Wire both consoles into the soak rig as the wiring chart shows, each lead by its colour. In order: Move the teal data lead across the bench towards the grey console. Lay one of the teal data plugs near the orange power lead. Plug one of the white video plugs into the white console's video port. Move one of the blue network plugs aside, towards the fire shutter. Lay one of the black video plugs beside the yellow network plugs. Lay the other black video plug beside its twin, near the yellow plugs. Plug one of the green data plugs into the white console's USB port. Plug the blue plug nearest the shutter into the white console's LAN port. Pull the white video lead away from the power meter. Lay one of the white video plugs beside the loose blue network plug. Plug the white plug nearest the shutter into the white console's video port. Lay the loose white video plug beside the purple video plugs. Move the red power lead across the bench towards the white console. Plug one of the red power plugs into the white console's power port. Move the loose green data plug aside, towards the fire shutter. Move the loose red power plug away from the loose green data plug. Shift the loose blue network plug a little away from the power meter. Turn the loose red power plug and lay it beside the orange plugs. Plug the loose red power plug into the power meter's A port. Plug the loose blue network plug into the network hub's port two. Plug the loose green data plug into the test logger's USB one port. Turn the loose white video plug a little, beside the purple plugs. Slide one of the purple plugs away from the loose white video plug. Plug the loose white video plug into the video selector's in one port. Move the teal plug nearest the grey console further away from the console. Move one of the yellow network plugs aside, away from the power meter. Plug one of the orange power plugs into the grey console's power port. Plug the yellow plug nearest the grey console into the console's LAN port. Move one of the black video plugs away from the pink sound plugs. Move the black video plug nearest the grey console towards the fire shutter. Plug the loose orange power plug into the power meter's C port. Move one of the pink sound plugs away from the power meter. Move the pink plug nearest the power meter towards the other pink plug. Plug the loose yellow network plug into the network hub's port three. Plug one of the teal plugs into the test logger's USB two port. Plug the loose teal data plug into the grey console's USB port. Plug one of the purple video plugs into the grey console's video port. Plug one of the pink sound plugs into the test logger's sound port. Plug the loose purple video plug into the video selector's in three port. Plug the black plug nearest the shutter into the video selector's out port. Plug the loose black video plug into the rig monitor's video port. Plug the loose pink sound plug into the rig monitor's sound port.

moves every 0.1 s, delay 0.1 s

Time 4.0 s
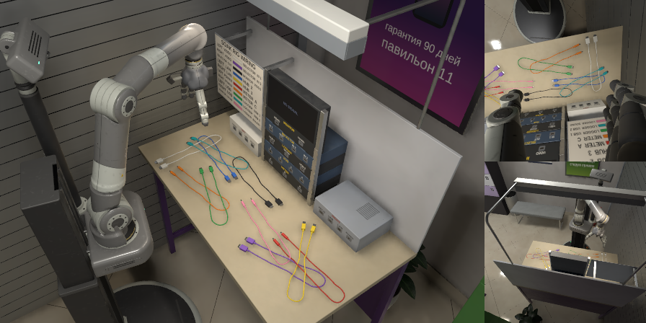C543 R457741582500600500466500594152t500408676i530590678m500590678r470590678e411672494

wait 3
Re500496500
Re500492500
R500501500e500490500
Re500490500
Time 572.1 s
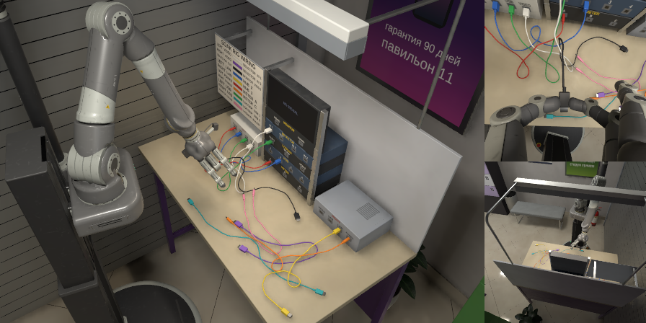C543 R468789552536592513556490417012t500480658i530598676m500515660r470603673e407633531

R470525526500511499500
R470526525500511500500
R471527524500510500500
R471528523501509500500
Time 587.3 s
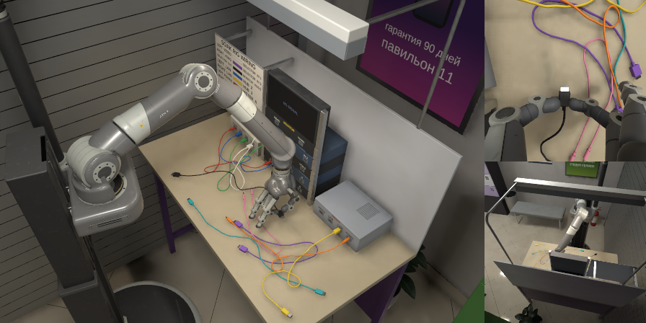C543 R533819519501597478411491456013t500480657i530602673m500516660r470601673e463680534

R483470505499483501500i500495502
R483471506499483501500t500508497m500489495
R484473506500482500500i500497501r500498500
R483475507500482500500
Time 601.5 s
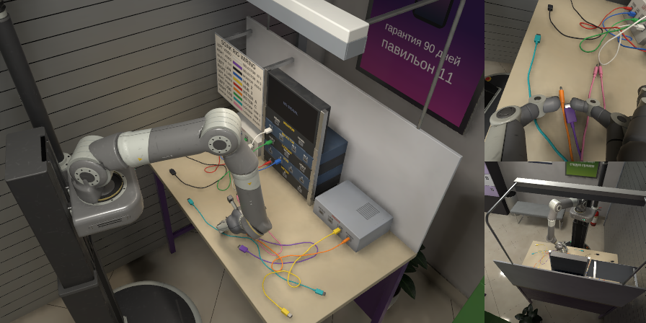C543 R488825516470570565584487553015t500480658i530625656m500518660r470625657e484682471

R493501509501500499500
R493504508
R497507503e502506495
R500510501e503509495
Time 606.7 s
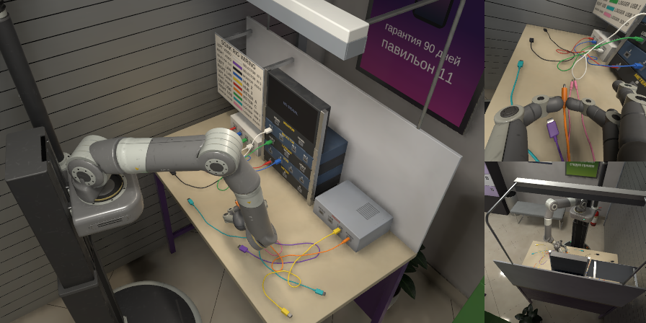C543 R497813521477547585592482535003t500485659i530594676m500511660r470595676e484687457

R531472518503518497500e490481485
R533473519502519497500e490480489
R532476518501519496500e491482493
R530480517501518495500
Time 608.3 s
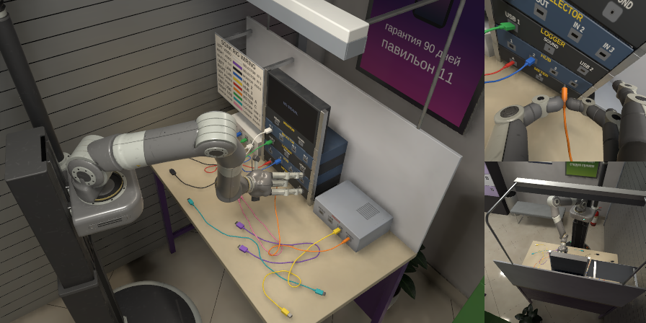C543 R534799540571546553570460441003t500485659i530594676m500511660r470594676e482676462

R504526501492518501500
R504527501491517502500
R505526503491517503500
R507525506492516503500
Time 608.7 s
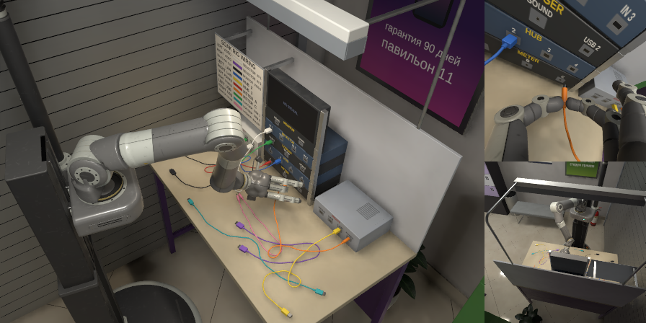C543 R537810540580553528555454430003t500485659i530594676m500511660r470594676e485684476

R512526509492514504500
R517524511493511504500
R519518512496506503500
R516512511t500510494m500487493
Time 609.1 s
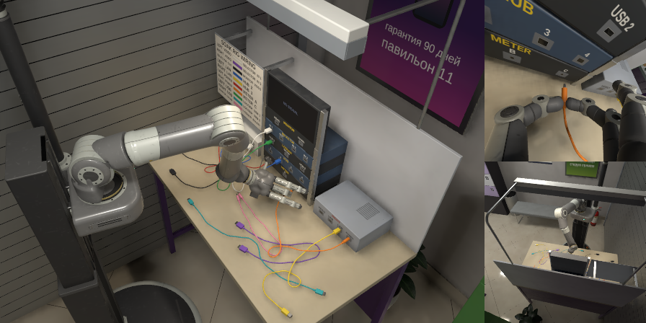C543 R543821544581559508544449426003t500485659i530594676m500511660r470594676e486692491

R509505506
hold
Rt500508495m500489495
Rt500505496i500499500m500493496r500499501
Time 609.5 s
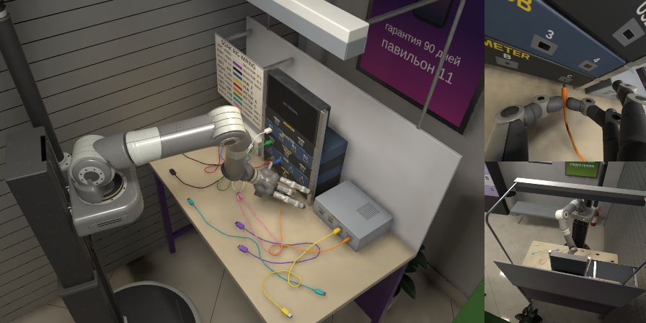C543 R547823546580559507544449426003t500485659i530594676m500511661r470594676e486695494

Rm500493497
R502500501499502500500i500501500m500493496
R504499503498503499500t500505497i500501500r500501500
R504499504498503499500
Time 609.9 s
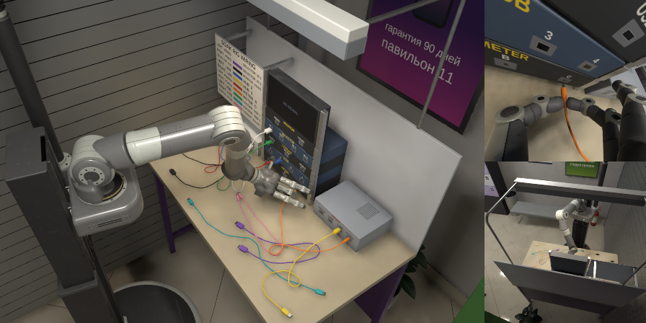C543 R547823546581559505542448425003t500485658i530594676m500511661r470594677e486696495

R504500503
R504499502500500500500
R503500501
R502500501
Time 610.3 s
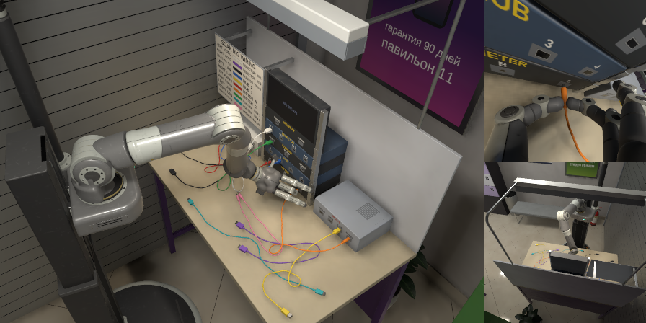C543 R549823547581559503541447425003t500485658i530594676m500511661r470595677e486696497

hold
Rm500491495
Rt500506496m500490494
Rt500508496m500488493
R501500501502499497500t500509495m500486492
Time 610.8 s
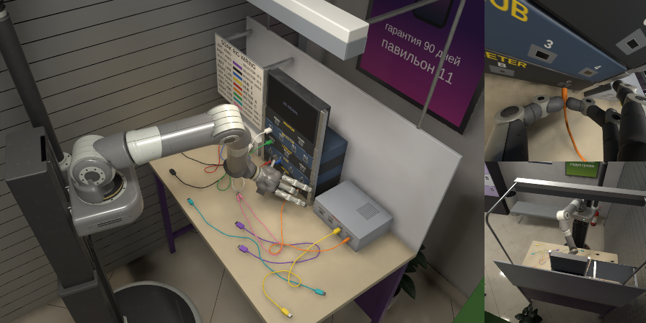C543 R549823547581559503541447425003t500485658i530594676m500511661r470595677e486696497

R502501501504497493500t500509494m500485491
R502501500506495491500
R501501499507494490500
R501500499507493490500
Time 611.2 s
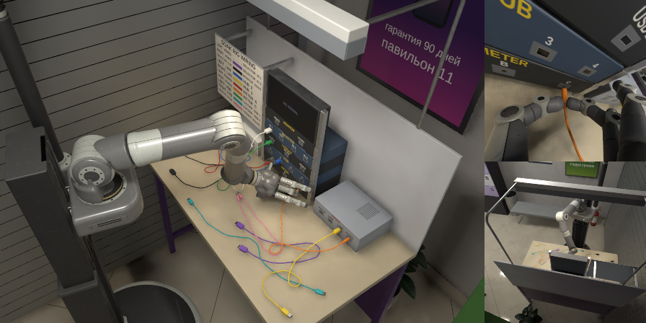C543 R549823547586550510539448424003t500485658i530594676m500512661r470595677e487700495

R501500499507493489500
R501500500507493489500
R501501500506493490500
R502501501504496493500
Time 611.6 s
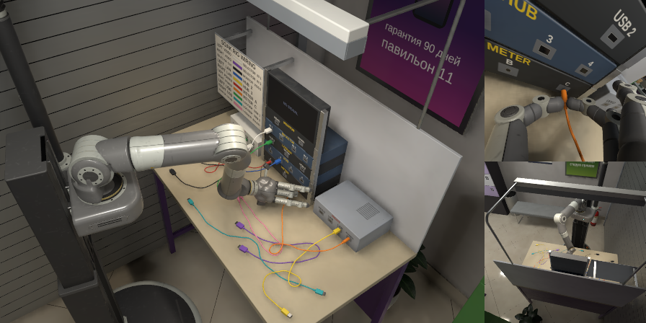C543 R549823547591535524539450423003t500486657i530594676m500512661r470595677e488708490

R503500502
R504499503
R504500504
R504500504
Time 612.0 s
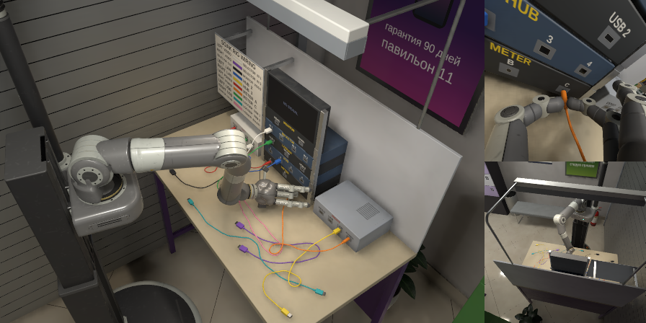C543 R550823547592530526539450423003t500486657i530594676m500512661r470595677e488712488

hold
Rt500508497m500483490
hold
R503500502t500506497m500486492
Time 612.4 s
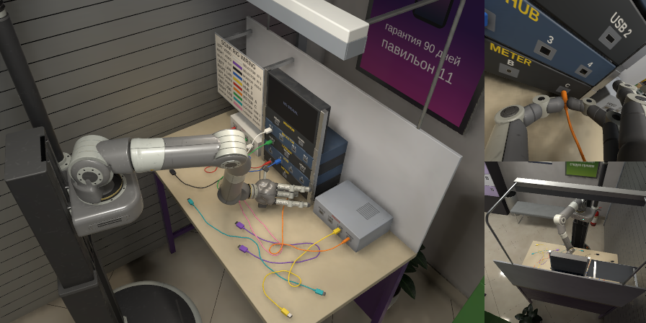C543 R550823548592530526539450423003t500486657i530594676m500512661r470595677e488712489

Rt500503498m500495497
R502500501t500500499m500501500
R501500500t500498499m500502500
R500501499500499500500t500496500m500504501
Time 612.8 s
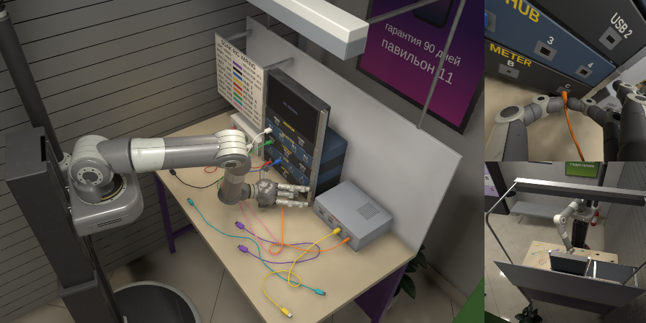C543 R550823548592530527539450423004t500485657i530594676m500512661r470595677e488712489

R499504495499496503500i500507497m500506500r500507496
R499506492499494506500i500517491m500504500r500517491
R500504493499495505500i500517491m500501499r500519489
R500502497t500499501i500516489r500515490
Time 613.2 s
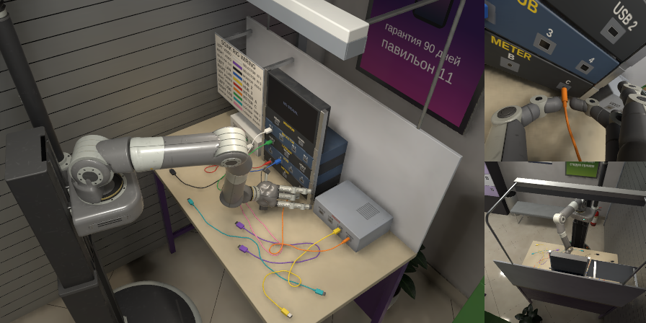C543 R550825546588535532546451426012t500482657i530606671m500517661r470608670e489709488

Ri500513490r500507494
Ri500511491r500507495
Rt500503500i500508493m500496499r500511491
R501500499500501500500t500505500m500494500
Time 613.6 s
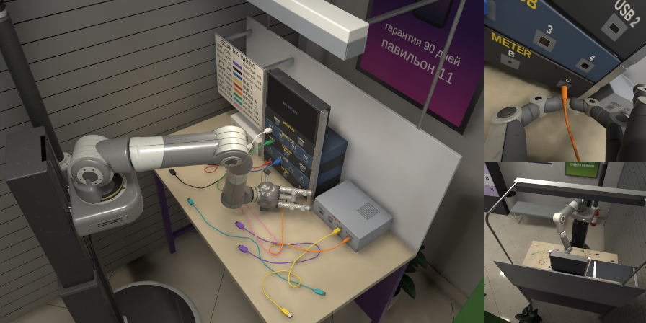C543 R550825546588536533547452426012t500481658i530622659m500517661r470615665e489708487

Rt500505500
Rt500504500m500495500r500503497
R501499500t500500499m500498498
Rt500504497i500497503m500492495r500498501
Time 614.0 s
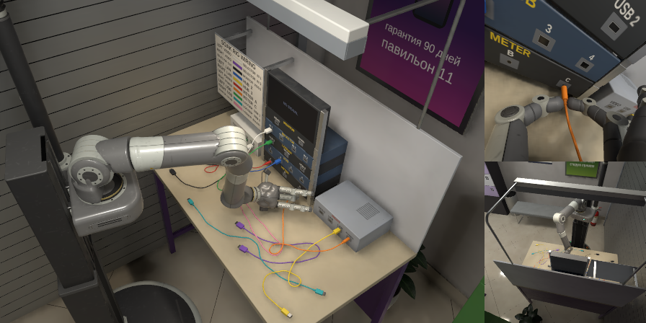C543 R550825546588536532547452426004t500485658i530624657m500512661r470623658e489708487

R501499501t500507496i500494505m500487493r500496504
R500499502t500509495i500493506m500486492r500493505
Ri500492506r500493505
R501499502i500492506r500492506
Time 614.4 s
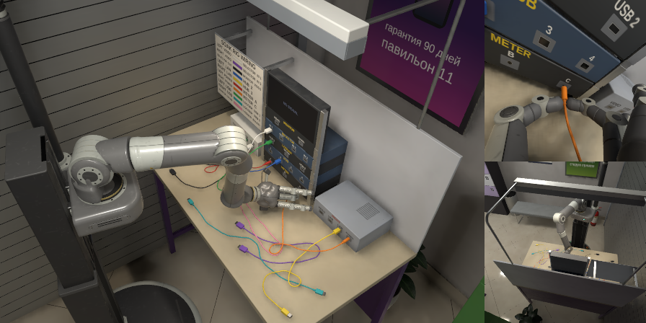C543 R550825546588536532547452426003t500484658i530618662m500511660r470615665e489708487

R502499502i500492505r500492505
R503499503i500492505r500492505
R505499504i500492505
R506499505i500492505r500494503
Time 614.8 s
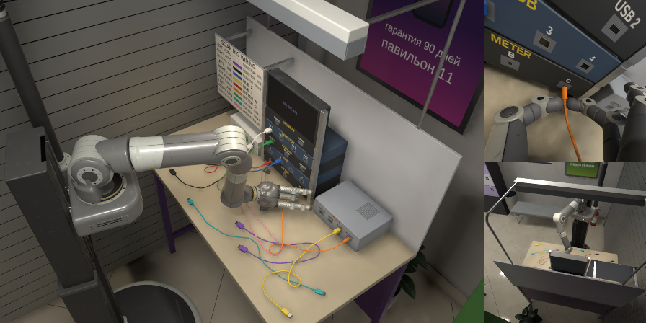C543 R550825546588536532547452426003t500485658i530609668m500511660r470606671e488708488

R507499505i500492504r500494503
R508499505i500492504m500486493r500495503
R508498506i500493504r500495502
hold
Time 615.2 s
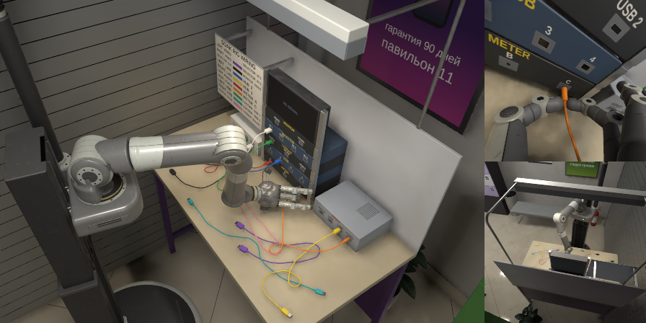C543 R551825547588536532547452426004t500484658i530599674m500511659r470600674e488708488

R507498506
Ri500498501r500498501
hold
hold
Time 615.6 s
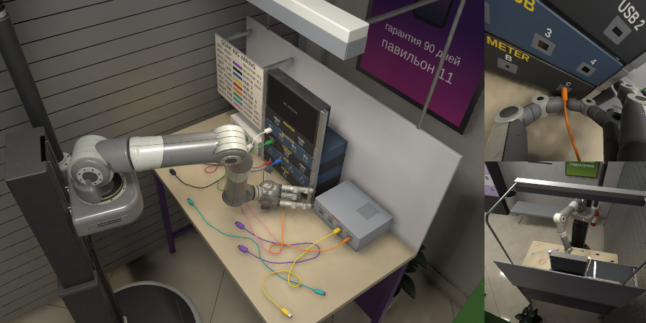C543 R552825547588536532547452426004t500484658i530596676m500511659r470595676e488708488

R503499502t500505498i500499500m500492497
R502499501t500501500i500501500m500499500r500501499
R500500500t500499500i500501500m500501500
R499499499t500497500m500503500
R496497498t500496500i500499500m500504500
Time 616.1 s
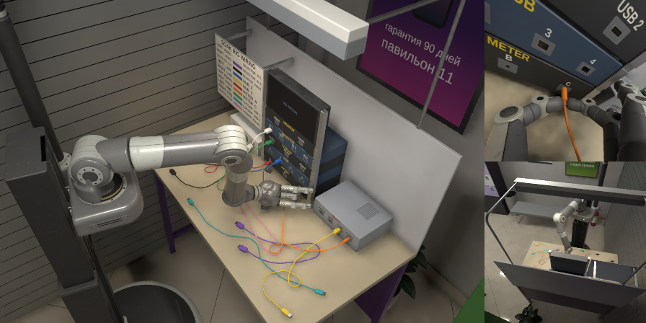C543 R551824547588536532546452426004t500484658i530597676m500512659r470595676e488708488

R493493496
R489485493i500506497m500503500r500507497
R484478491500499501500i500516491r500514492
R478469491500496502500i500519489m500502501r500517490
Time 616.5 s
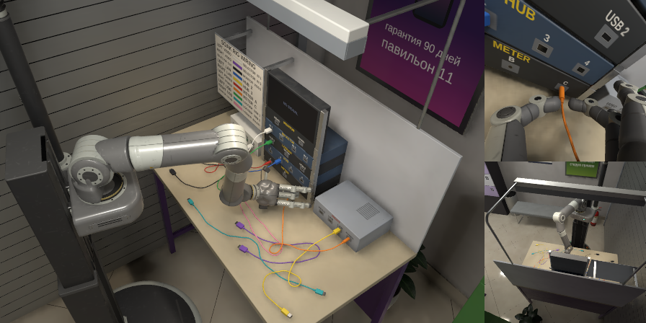C543 R549821545588536532546452426012t500480658i530597675m500515659r470598675e489705486

R472462490501491504500i500516489r500516490
R468460490501488505500i500513490r500512492
R466461492500486506500i500509492r500510492
R465462494500484508500i500506495r500507494
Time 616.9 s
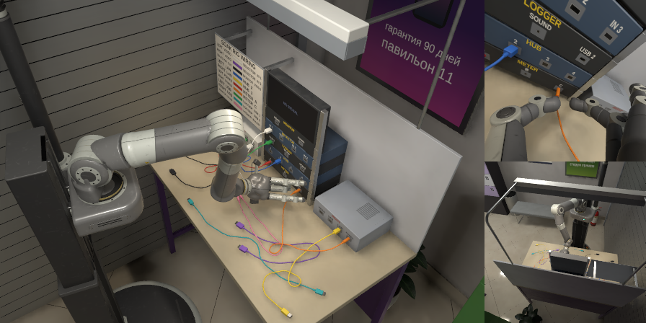C543 R537805541582540542557455431014t500480658i530618662m500517660r470617663e486685478

R464464495500484508500
R465470495499483508500i500502499
R468478497499482509500
R472487499498482509500
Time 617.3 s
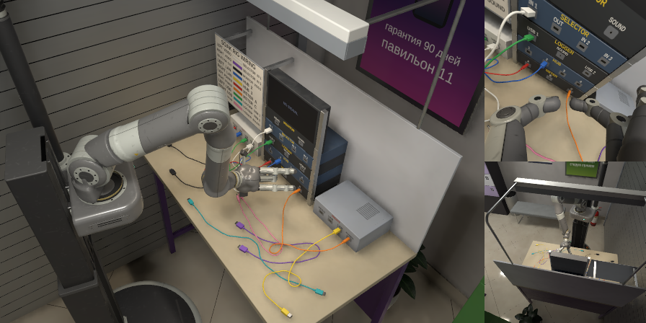C543 R521790539565549559576462447014t500480658i530625657m500517660r470624657e475662471

R476496500497483508500
R478506502497483508500e493493493
R480515503497483509500e501503495
R481526506496482509500e510513498
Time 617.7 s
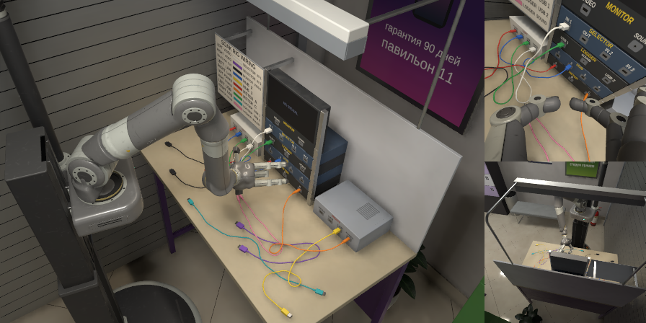C543 R509788540542557570591470470014t500480658i530625657m500517660r470624657e469653467

R481535508495482508500e516522503
R482542509495483508500e520530509
R484546509495485507500
R488547507496488505500
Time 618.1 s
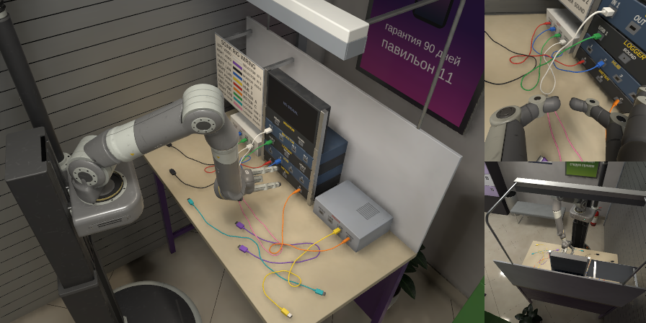C543 R500802543515565574598481496014t500480658i530625657m500517660r470624657e475662468

R491545505497492503500
R494537503498497502500
R497527501
R499514500
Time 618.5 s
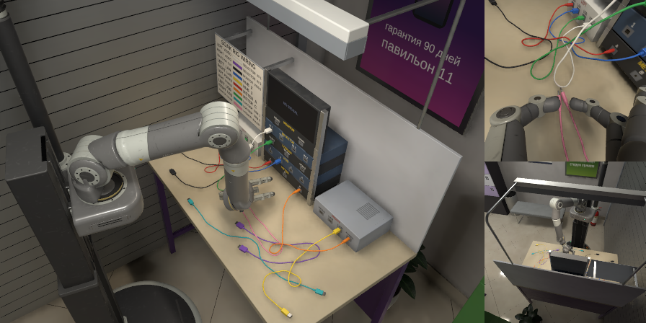C543 R495822546502569572599487510014t500480658i530625657m500517660r470624657e483679473

hold
hold
hold
R499502499499499499500
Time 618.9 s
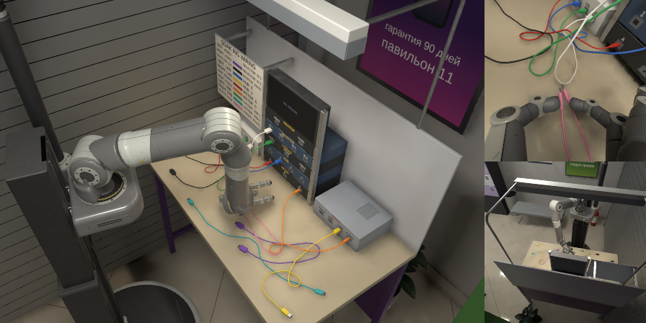C543 R495826546502569572599487509014t500480658i530625657m500517660r470624657e485682473

R498506498499498499500
R498511499
R500514500500499500500
R500512500
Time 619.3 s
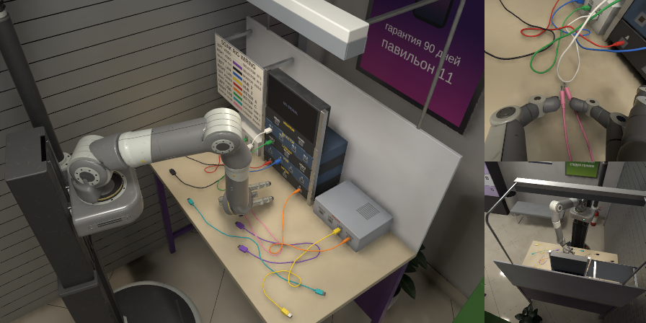C543 R494828545502570572598486511014t500480658i530625657m500517660r470624657e485684474

R500507500
R499503500
hold
hold
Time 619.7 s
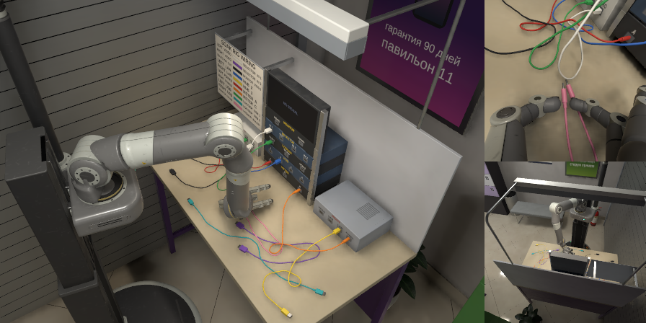C543 R494832545501570572598486512014t500480658i530625657m500517660r470624657e486687474

Rt500504501m500495500
hold
Rt500504500m500495500
Rt500504500m500495500
Rt500504500m500495500
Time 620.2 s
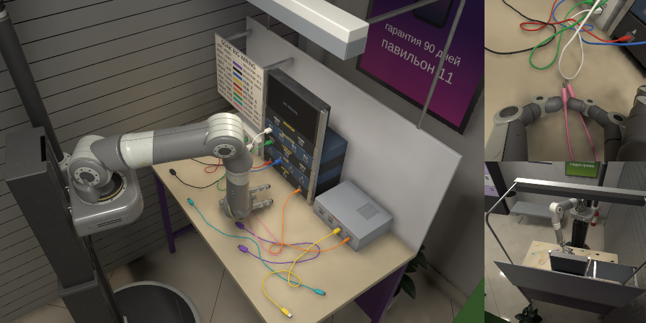C543 R494832545501570572598486512006t500484658i530625657m500513660r470624657e486687474

Rm500495500
Rt500500499m500497498
Rt500501498i500497503m500494495r500494505
Rt500502498i500492507m500493495r500493506
